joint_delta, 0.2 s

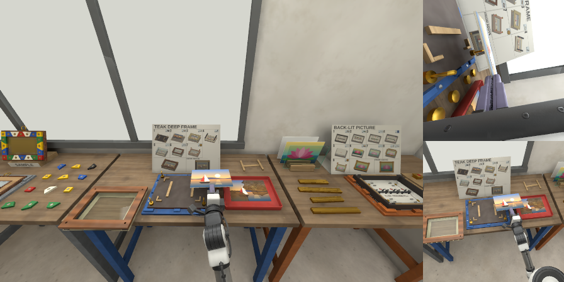R joints 125 18 -131 139 -3 -45 -73, 734 3 99, 99 5 -12, 12 -1 99, 2. Torso joints 675. Base. Camera 260 1 629, 86 1 -51, 1 -100 0

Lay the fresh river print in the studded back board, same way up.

R401506478515347440623498 B500500500
